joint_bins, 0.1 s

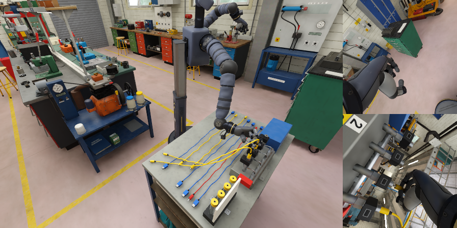R joints -36 83 -70 58 -42 -79 125, 76 -885 197, 5 -99 -10, 100 4 7, 0, tips 16 39 104, 18 60 106, 6 32 82, -10 43 56, -22 42 51. L joints 122 17 -81 113 88 -99 96, 411 -19 546, 0 0 -100, -100 0 0, 13, tips 17 -27 106, 17 -67 107, 6 -43 74, -10 -40 66, -21 -39 60. Torso joints 896. Base. Camera -421 -1331 807, 13 80 -59, 98 -19 -4

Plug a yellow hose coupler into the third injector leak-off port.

128 128 128 128 128 128 128 0 128 128 128 128 128 128 128 128 130 128 128 128 128 128 128 128 128 128 128 128 128 128 35 128 128 128 128 128 128 128 128 128 128 128 128 128 128 128 128 128 128 128
